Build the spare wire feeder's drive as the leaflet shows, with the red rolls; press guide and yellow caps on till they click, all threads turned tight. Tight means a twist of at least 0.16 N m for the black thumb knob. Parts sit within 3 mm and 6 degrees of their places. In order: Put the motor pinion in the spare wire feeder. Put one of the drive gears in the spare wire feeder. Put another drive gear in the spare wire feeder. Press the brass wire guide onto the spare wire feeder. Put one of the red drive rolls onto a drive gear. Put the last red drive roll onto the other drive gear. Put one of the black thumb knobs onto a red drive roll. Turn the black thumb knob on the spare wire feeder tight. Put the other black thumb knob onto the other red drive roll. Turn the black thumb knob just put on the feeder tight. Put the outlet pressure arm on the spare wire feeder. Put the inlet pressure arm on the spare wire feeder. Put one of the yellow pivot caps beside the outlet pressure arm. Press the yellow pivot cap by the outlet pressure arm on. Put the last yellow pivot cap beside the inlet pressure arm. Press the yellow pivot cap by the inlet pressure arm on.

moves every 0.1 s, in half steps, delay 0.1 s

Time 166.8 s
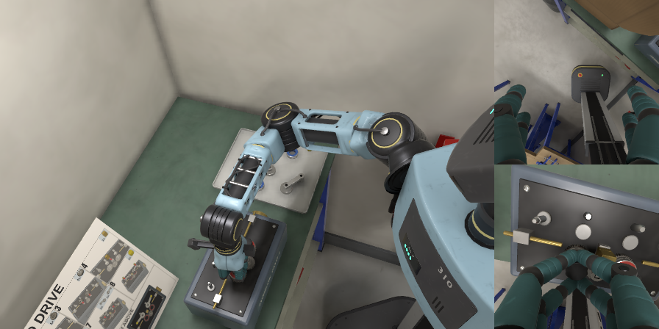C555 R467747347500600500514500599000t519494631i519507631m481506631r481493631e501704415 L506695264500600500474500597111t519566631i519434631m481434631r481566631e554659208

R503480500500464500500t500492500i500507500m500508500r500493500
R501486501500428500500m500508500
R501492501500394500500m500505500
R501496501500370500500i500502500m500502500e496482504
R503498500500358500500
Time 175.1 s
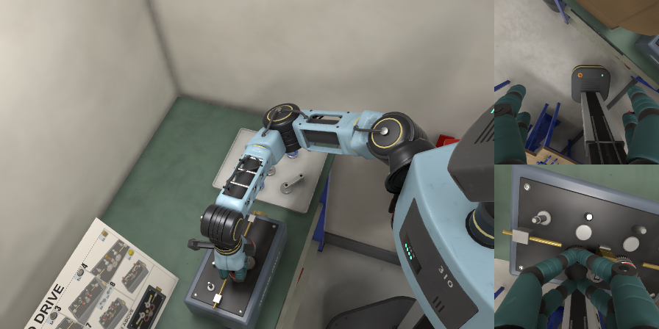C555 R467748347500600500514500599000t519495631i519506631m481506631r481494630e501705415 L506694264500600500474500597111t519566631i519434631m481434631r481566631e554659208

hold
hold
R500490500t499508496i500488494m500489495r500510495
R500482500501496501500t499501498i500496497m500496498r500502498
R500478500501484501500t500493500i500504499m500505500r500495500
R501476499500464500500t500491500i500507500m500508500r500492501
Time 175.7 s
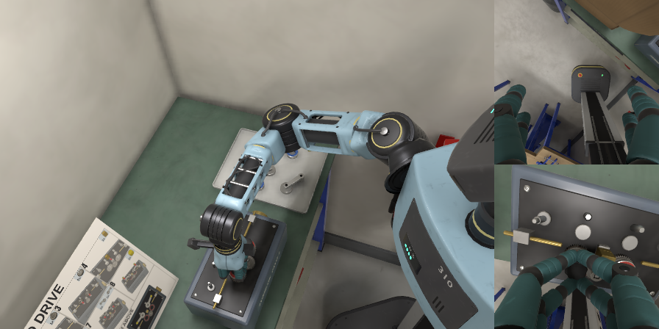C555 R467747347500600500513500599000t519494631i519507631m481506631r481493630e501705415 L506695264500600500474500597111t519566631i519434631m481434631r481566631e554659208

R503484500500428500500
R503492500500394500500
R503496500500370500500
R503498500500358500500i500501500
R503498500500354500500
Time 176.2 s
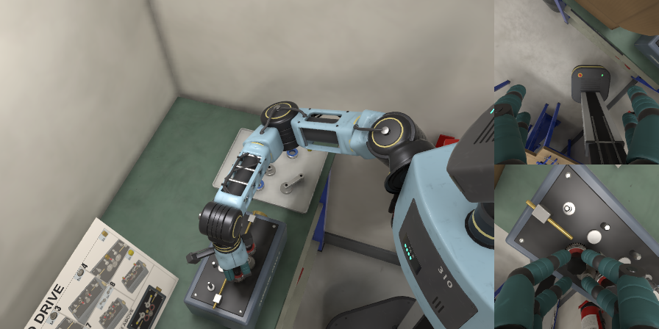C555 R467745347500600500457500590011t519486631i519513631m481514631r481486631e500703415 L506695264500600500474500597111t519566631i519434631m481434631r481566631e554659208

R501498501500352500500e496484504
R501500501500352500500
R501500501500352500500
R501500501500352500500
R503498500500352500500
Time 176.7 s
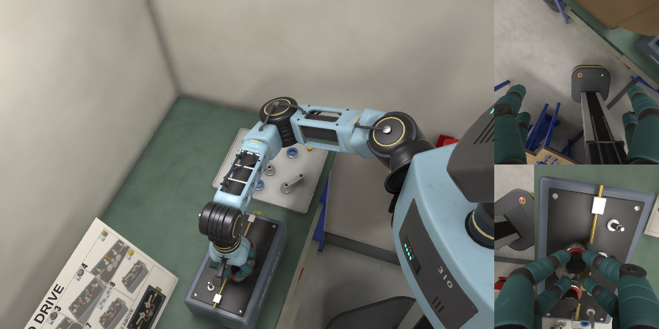C555 R467745347500600500400500503012t519486631i519514631m481514631r481486631e500700416 L506695264500600500474500597111t519566631i519434631m481434631r481566631e554659208

R503498500500352500500e496482504
R503498500500354500500
R503498500500354500500
R501498501500354500500
R503500500500352500500
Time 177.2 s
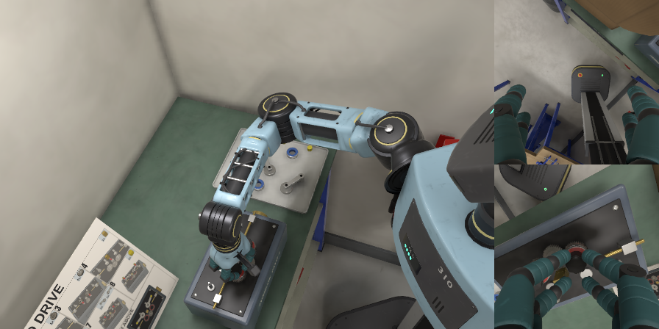C555 R467745347500600500443500418012t519486631i519514631m481514631r481486631e499697417 L506695264500600500474500597111t519566631i519434631m481434631r481566631e554659208

R501500501501352501500
R503498500501352501500
R503498500501352501500
R503498500500352500500e496488498
R503500500500352500500
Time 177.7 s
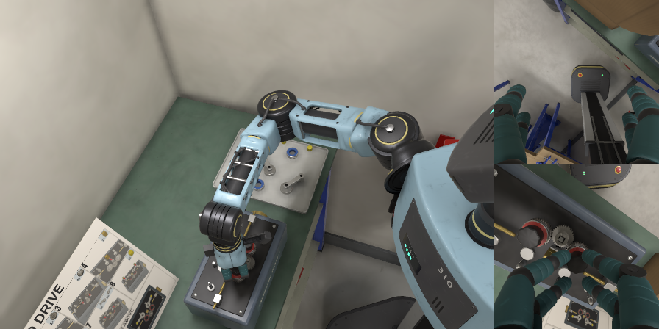C555 R467745347499600500538500408012t519486631i519514631m481514631r481486631e499695417 L506695264500600500474500597111t519566631i519434631m481434631r481566631e554659208

R500498500500352500500
R503500500500352500500
R503498500501352501500
R503498500501354501500
R503498500501354501500e496488498
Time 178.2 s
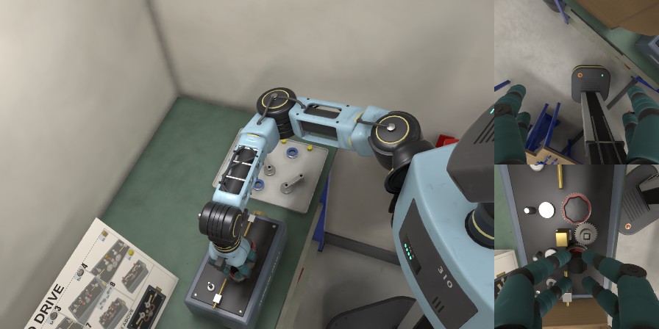C555 R467745347500600500596500472012t519486631i519514631m481514631r481486631e499694417 L506695264500600500474500597111t519566631i519434631m481434631r481566631e554659208

R503500500500352500500
R503500500500352500500
R501500501500356500500
R501506501500382500500
R501514501500412500500
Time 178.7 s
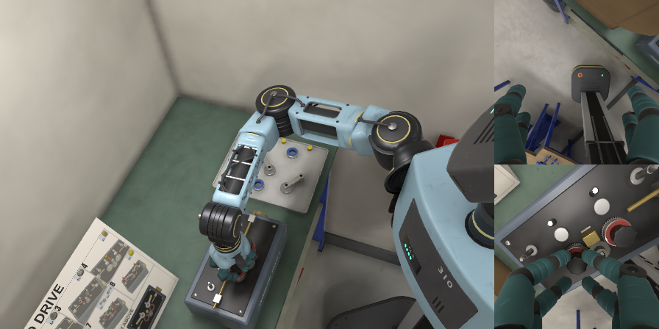C555 R467745347500600500571500570012t519486631i519514631m481514631r481486631e498692417 L506695264500600500474500597111t519566631i519434631m481434631r481566631e554659208

R503518500500448500500
R503518500
R501512499
hold
hold
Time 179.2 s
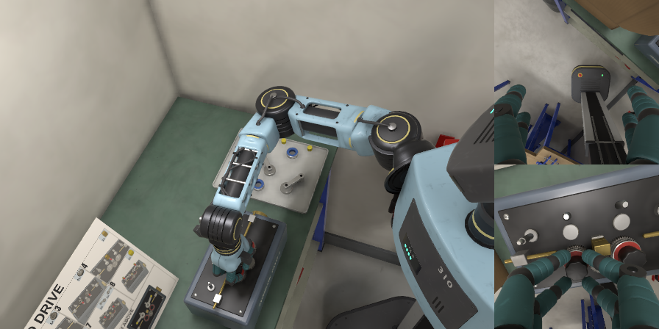C555 R467748347500600500553500585012t519486631i519514631m481514631r481486631e498693417 L506695264500600500474500597111t519566631i519434631m481434631r481566631e554659208

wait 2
Rt500505500i500495500m500496500r500505500
hold
Rt500505500i500495500m500496500r500505500
Rt500505500i500495500m500496500r500506500
Rt500505500i500495500m500496500r500505500
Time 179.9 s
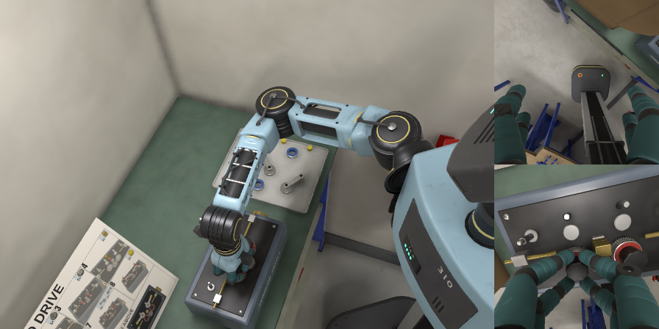C555 R467748347500600500553500585002t519491631i519509631m481510631r481491631e498693417 L506695264500600500474500597111t519566631i519434631m481434631r481566631e554659208

Rt500502500i500498500m500499500r500503500
R501500501500522500500t500504498i500493497m500494498r500507497
R501500501500564500500t500507496i500488494m500489495r500512494
R501500501500604500500t500508497i500487494m500487495r500513494e500502500
R501500501500630500500t500508497i500487494m500488495r500512494
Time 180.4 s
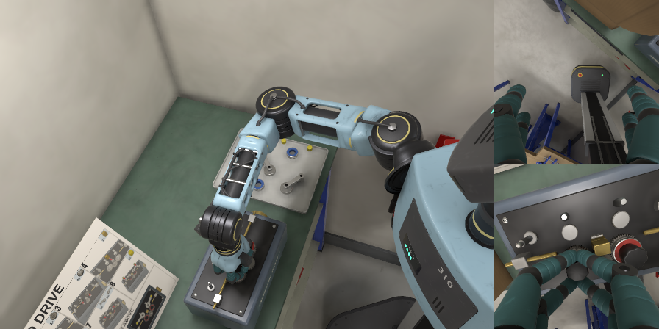C555 R467748347500600500561500579000t519494631i519506631m481508631r481495631e498693417 L506695264500600500474500597111t519566631i519434631m481434631r481566631e554659208

R501500501500640500500t500508496i500486493m500487494r500513493
R501498501500644500500r500512494
R501498501500646500500
R503498500500646500500
R503500500500646500500
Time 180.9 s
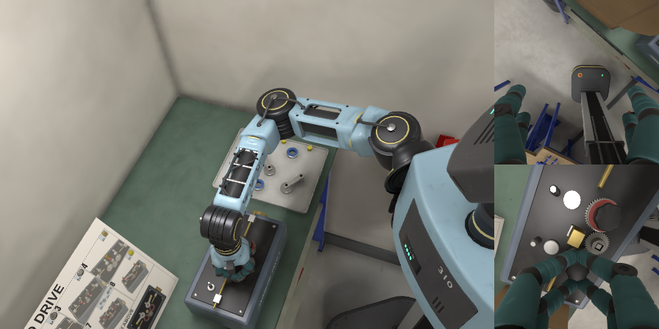C555 R467748347500600500599500490000t519495630i519506631m481507631r481495631e499695417 L506695264500600500474500597111t519566631i519434631m481434631r481566631e554659208

R503500500500644500500e500506497
R503500500500644500500
R503498500500644500500
R503498500500646500500
R501498499500646500500
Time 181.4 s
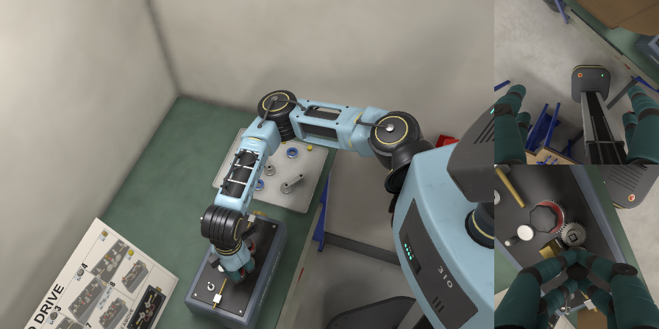C555 R467748347500600500547500412000t519495630i519506631m481507631r481495631e499697417 L506694264500600500474500597111t519566631i519434631m481434631r481566631e554659208

R500498500500646500500
R500498500500646500500e500508497
R501500501499646501500
R500500500499644501500
R500500500499644501500i500487494
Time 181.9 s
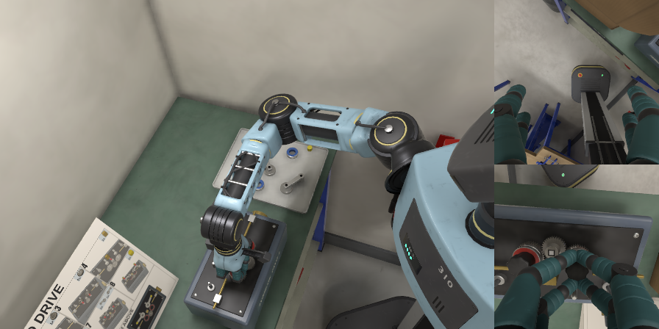C555 R467748347500600500453500412000t519494630i519506631m481507631r481495631e500699417 L506695264500600500474500597111t519566631i519434631m481434631r481566631e554659208

R500498500500644500500
R501500501500646500500
R501500501500646500500e503510497
R501500501499646501500
R501498501499646501500
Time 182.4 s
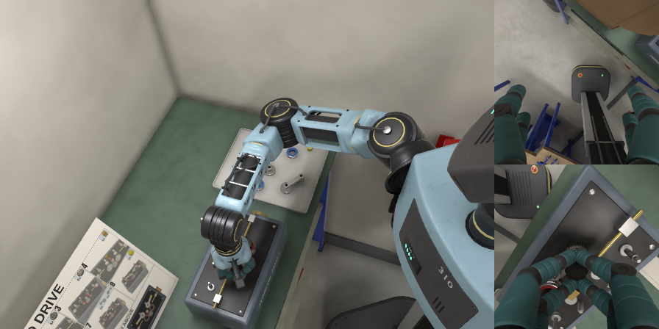C555 R467748347500600500402500480000t519494630i519505631m481507631r481495631e500701416 L506694264500600500474500597111t519566631i519434631m481434631r481566631e554659208

R501500501499644501500
R501500501500644500500
R501500501500644500500
R501500501500646500500e503514494
R501500501500646500500
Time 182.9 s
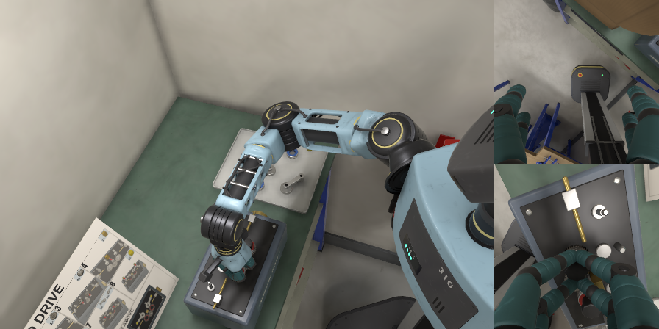C555 R467748347500600500436500577000t519494630i519505631m481507631r481495631e501705415 L506695264500600500474500597111t519566631i519434631m481434631r481566631e554659208

R501500501500646500500
R501498501500622500500
R501498501500580500500
hold
Rt500508497i500489495m500490495r500510495
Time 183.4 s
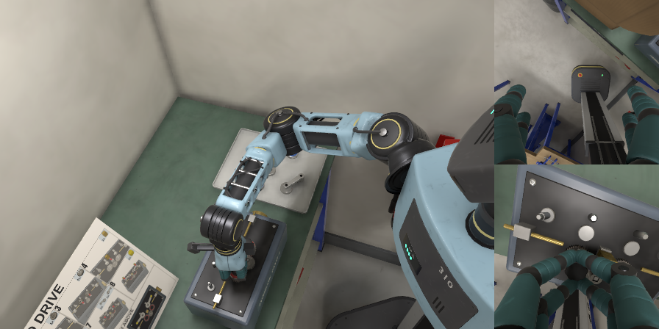C555 R467748347500600500511500599000t519494631i519505631m481507631r481496631e502707414 L506695264500600500474500597111t519566631i519434631m481434631r481566631e554659208

Ri500488494m500489495r500512494
Rt500509496i500487493m500488494
hold
R501496501t500506497i500490495m500490495r500509495
R501488501t500496499i500502498m500501498r500497498
R501480501499492501500t500485500i500515500m500514500r500484500
R501476501499478501500t499482501i500519501m500518501r500480501
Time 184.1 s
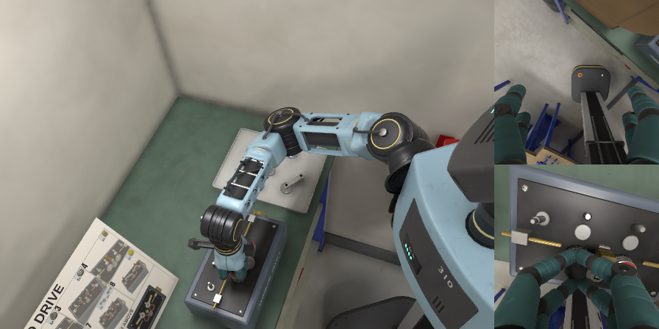C555 R467748347500600500514500599000t519492630i519507630m481508630r481493630e502707414 L506695264500600500474500597111t519566631i519434631m481434631r481566631e554659208

R503480500500448500500i500516501r500481501
R503488500500412500500t500493500r500490500
R503494500501382501500r500497500e491480502
R503498500501366501500
R503498500500360500500i500501500
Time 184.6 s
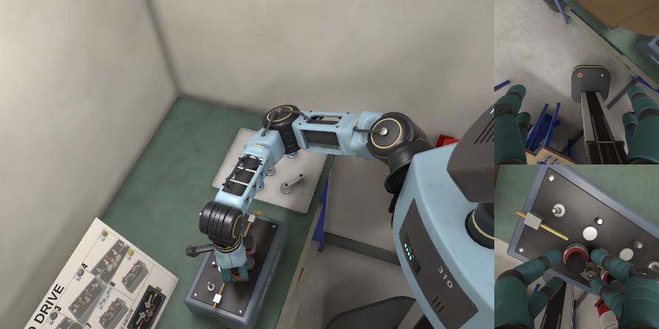C555 R467745347499600500467500594033t519475631i519524631m481525631r481475631e501704415 L506695264500600500474500597111t519566631i519434631m481434631r481566631e554659208

R503500500500358500500
R501500501500356500500
R501498501500356500500
R501498501500356500500
R503498500500356500500e494482503
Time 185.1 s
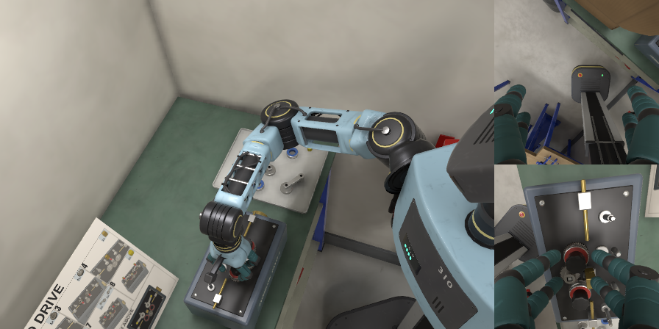C555 R467745347499600500407500536034t519475631i519525631m481525631r481475631e500702416 L506695264500600500474500597111t519566631i519434631m481434631r481566631e554659208

R503500500500356500500
R503498500500356500500
R503500500500356500500
R503498500501356501500
R501500501501356501500
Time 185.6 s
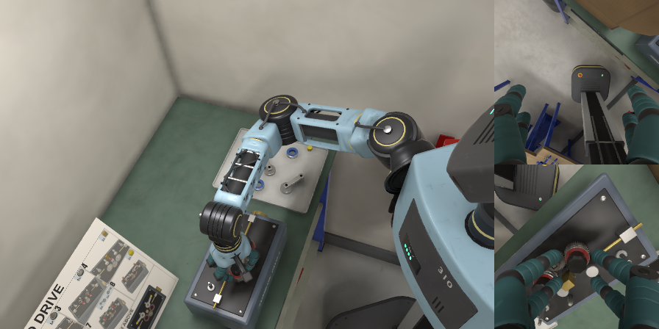C555 R467745347500600500424499436034t519475631i519525631m481525631r481475631e500699417 L506695264500600500474500597111t519566631i519434631m481434631r481566631e554659208

R501498501501356501500
R500498500500356500500
R501498499500356500500e494482500
R503500500500356500500
R503500500501356501500
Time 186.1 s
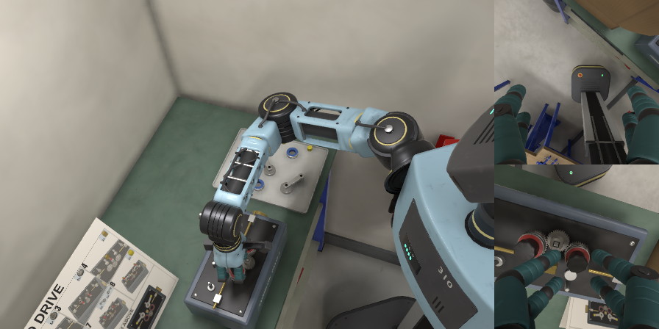C555 R467745347500600499510500401034t519475631i519525631m481525631r481475631e499696417 L506694264500600500474500597111t519566631i519434631m481434631r481566631e554659208

R503498500501356501500
R503498500501356501500
R503498500501356501500
R503500500500356500500
R503498500500356500500
